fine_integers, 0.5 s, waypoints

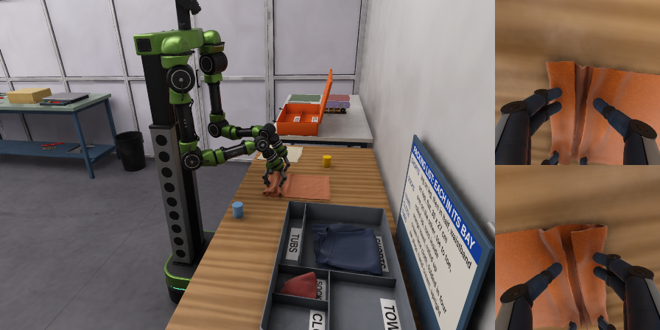R 457 -70 46, -5 8 -100, -100 4 5, 45, tips 0 -31 146, 12 31 147, -12 31 147. L 456 81 46, -5 -7 -100, 100 3 -6, 45, tips 0 31 145, 12 -31 146, -12 -30 146. Base. Camera 684 -1526 849, -22 88 -42, 97 22 -5
45742,-7013,4593,-21587,22510,1369,4469,0,-3127,14599,1152,3053,14672,-1152,3050,14682,45643,8141,4608,21758,22484,-1352,4492,0,3150,14496,1151,-3058,14645,-1152,-3046,14636,0,0,0

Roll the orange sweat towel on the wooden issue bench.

42335,-6960,3764,-20707,21769,-535,3046,0,-2157,14497,1151,2411,14672,-1152,2271,14629,41678,8108,3782,20781,21725,629,2965,0,2494,14497,1151,-2238,14643,-1151,-2305,14634,-4,-4,-2
